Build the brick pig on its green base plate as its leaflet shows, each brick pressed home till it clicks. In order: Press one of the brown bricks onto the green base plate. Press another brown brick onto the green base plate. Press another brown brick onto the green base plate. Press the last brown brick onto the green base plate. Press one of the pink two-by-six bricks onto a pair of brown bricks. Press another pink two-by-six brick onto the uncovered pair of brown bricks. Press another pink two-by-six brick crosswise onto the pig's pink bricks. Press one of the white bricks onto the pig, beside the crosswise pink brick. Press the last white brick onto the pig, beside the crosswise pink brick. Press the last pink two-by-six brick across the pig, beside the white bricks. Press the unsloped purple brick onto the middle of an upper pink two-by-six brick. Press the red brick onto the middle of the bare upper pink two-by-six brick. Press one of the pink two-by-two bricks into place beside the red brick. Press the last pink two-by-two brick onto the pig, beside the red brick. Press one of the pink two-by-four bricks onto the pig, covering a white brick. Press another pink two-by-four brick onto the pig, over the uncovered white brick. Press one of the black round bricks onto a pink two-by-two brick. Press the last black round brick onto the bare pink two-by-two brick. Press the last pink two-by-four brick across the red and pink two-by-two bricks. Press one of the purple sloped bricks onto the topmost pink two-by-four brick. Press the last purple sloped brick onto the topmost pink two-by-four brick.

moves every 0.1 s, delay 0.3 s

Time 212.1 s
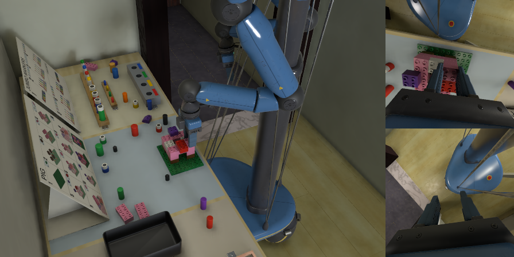C541 R540744614519598499497500400046e607670606 L496744509500600500540500408030e575687503

hold
L501497500
L500487500
L497476501500501501506
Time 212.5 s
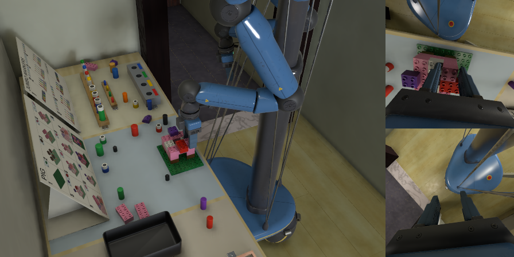C541 R540743614519598499496500400046e607670606 L496745509500600500540500408039e576687503

L482471506500503502500
L467472511501506504500
L463477512501507505500
L466482512500506505500
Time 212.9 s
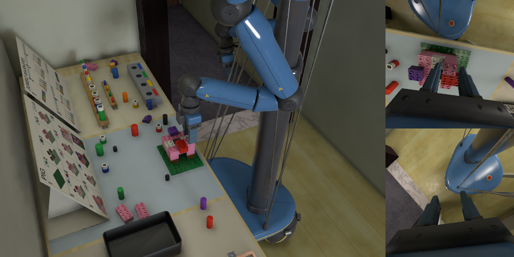C541 R540743614519598499497500400046e607670606 L495738509499600500539500408039e575687502

L474487510500505504500
L483491506500503503500
L492495503
hold
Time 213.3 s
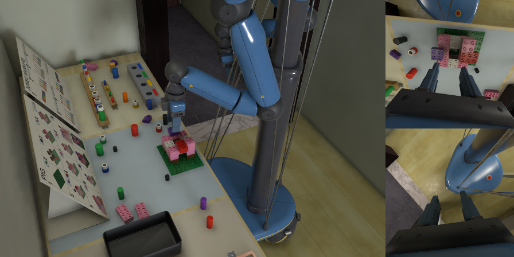C541 R540743614519598499496500400046e607670606 L480728514492600501530503405045e561695500

hold
hold
B501497495
B503488481
B506476463
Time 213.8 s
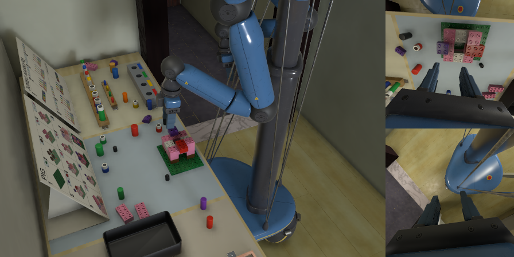C541 R540743614519598499497500400046e607670606 L477726515490600501528504404045e555697501

L500499503500501500500 B507467451
B508465448
B507469453
L501500500 B505479467
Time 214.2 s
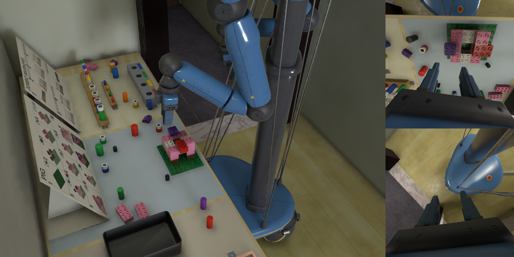C541 R543743618519598499491501400046e609670608 L474727523490599502523504403045e552697506

B502492485
B504500492
B510501486
B519498474
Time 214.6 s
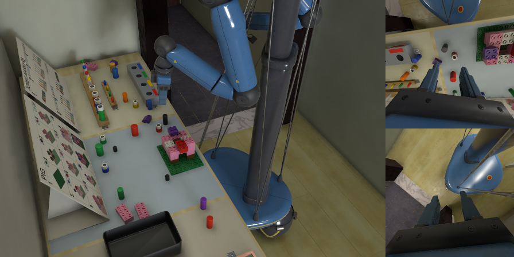C541 R550744635518598495477499403046e614670613 L469726551491600502508503400045e544697520

B526495463
B533492454
B538490447
B542490441
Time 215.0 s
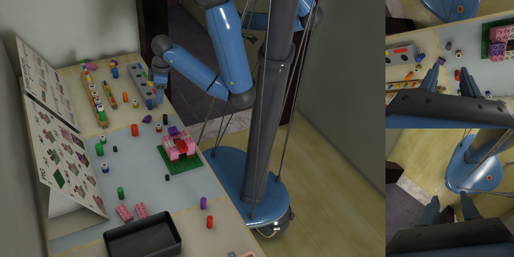C541 R550743634518598495473500404046e612670612 L464726553490599505504505400045e537697522

B544490437
B544490436
B544490436
B543490438
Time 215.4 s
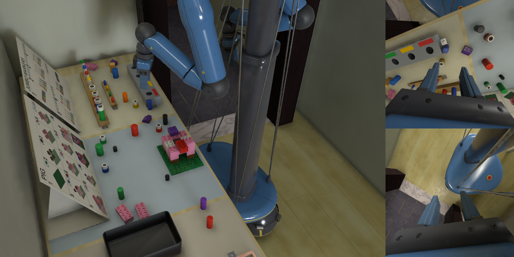C541 R545743644517598492458500409046e603670611 L448726578491599505488504401045e515697534

B540491442
B535492449
B530493456
B524495465
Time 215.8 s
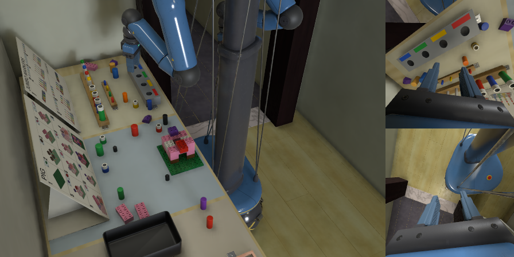C541 R541743655515598489441500419046e592670611 L433726609493600507469504405045e490697552

B517497475
B509499487
hold
hold
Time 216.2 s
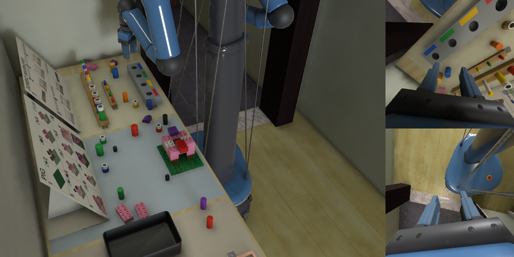C541 R540743663514598486430500428046e584670612 L427726632494600507456504410045e476697568

L490504505499503500500 B500500500
L476509514498507500500
L464514520497510500500
L457517523497512500500
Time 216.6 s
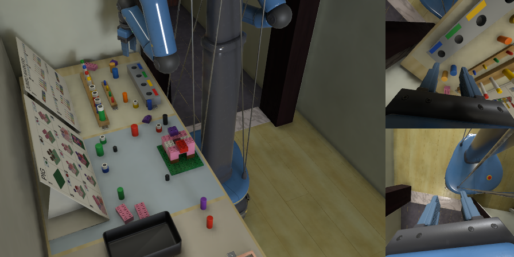C541 R540743664513598486429500430046e583670612 L426726636494600508454504411045e473697571

L453517521497513500500
L453516518497514501500
L452515517497514500500
L451514516497514500500
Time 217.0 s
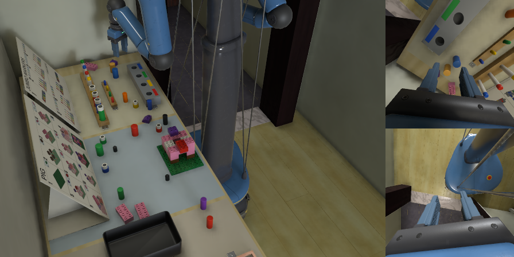C541 R540743664513598486429500430046e583670612 L412732643495600505442501419045e465701585

L450513513497514500500
L450513509496514499500
L448512503496515499500
L448511496496515499500
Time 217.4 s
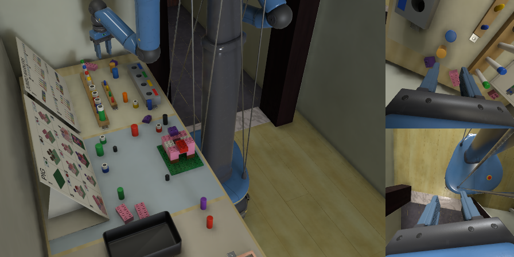C541 R540743664513598486429500430046e583670612 L390739651497600501426498433045e451702600

L450511489496514498500
L451511484496513498500
L451510481496513498500
L452509479495513498500
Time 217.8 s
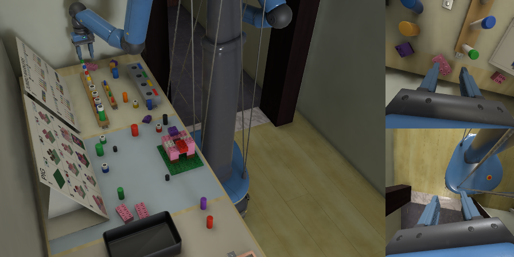C541 R540743664513598486429500430046e583670612 L367745652499600496413497451045e434699611

L456507480495512498500
L462505483495511498500
L472504488496508499500
L482502493498505500500
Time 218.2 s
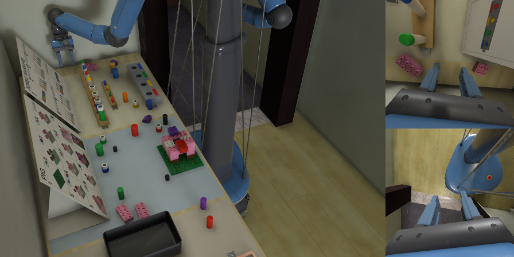C541 R540743664513598486429500430046e583670612 L346749643502599489405499470045e417692615

L492500496499503500500
hold
L500500500
hold
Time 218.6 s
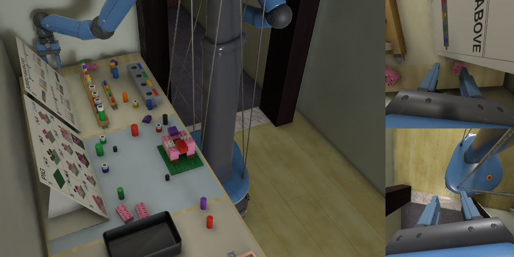C541 R540743664513598486429500430046e583670612 L333751637503599483402500482045e405685617

hold
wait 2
L490501499
L482503497499501500500
L486513498
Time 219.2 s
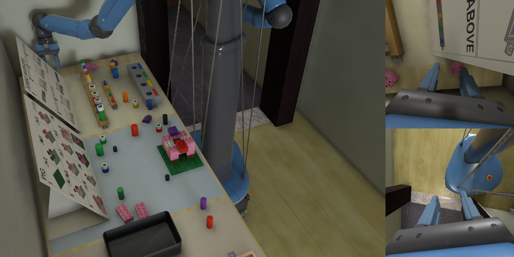C541 R540743664513598486429500430046e583670612 L333751637503598483401500483045e405685617

L495522500500500500460
L500519500500500501460
L500510500501500501460
L501504500
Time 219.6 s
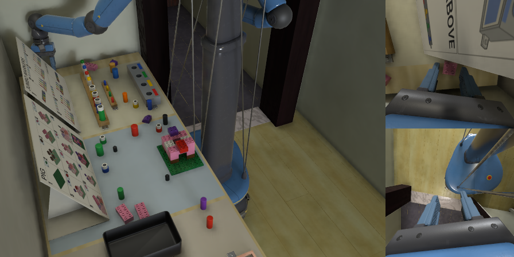C541 R540743664513598486429500430046e583670612 L328754636503598482401500484045e399680618

L501501500500500500500
L500500500500500500468
hold
hold
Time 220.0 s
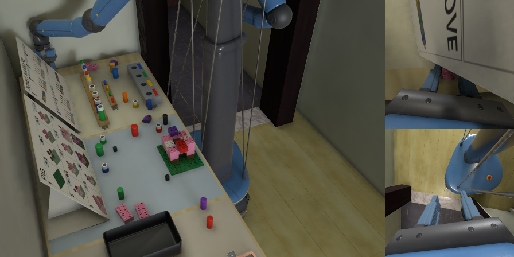C541 R540743664513598486429500430046e583670612 L327760636503598483401500484032e398679619

hold
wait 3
L500490500
L501481501500501500500
L506481505503507501500
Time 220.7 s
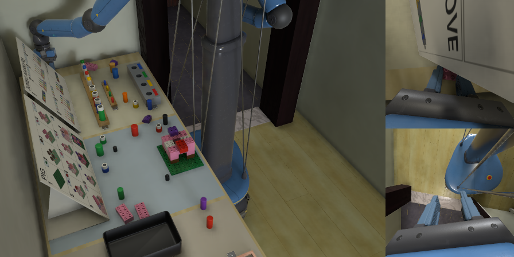C541 R540743664513598486429500430046e583670612 L327760636503598483401500484030e398679619

L512484509505513502500
L515485510505516502500
L515485510505516502500
L516486509504517501500
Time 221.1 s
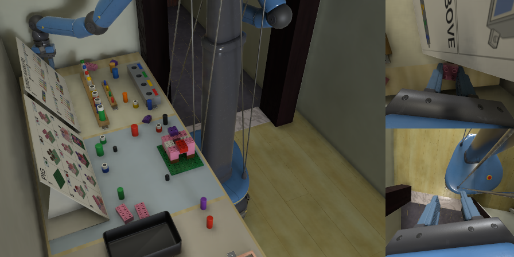C541 R540743664513598486429500430046e583670612 L328754637501599485401499488030e401682618

L516487507502517501500
L516487506501517501500
L516487505501517501500
L516487504501517502500
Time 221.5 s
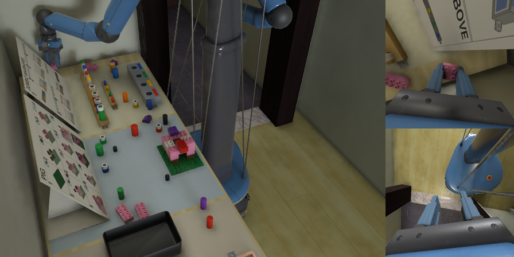C541 R540743664513598486429500430046e583670612 L335747641495600492401496513030e412690615

L517488504500517502500
L517488503500517502500
L517487503500517502500
L518487502500517502500
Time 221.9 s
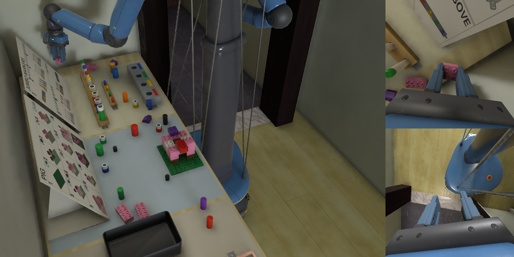C541 R540743664513598486429500430046e583670612 L342741644491599496408493538030e419694613

L518488502500517502500
L518488502500517502500
L519487502499517502500
L519487502499517502500
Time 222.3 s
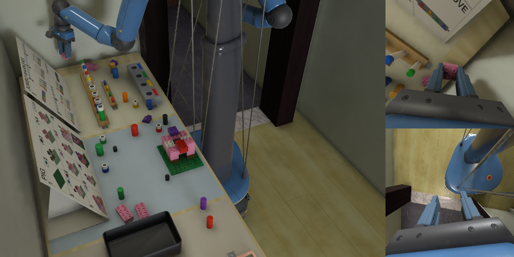C541 R540743664513598486429500430046e583670612 L350736645486599498421490561030e427697611

L519487502500517503500
L519487501500517503500
L519487501500516503500
L520487502500516502500
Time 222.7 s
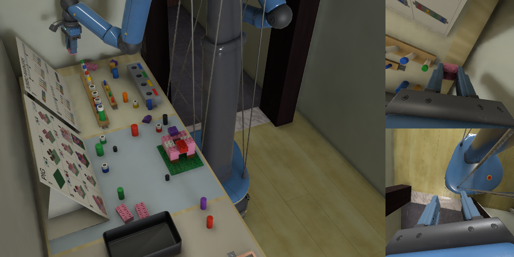C541 R540743664513598486429500430046e583670612 L358730646483599502440488579030e434699609

L519487502500517502500
L517488502500515503500
L515490501500513503500
L512493501500510502500
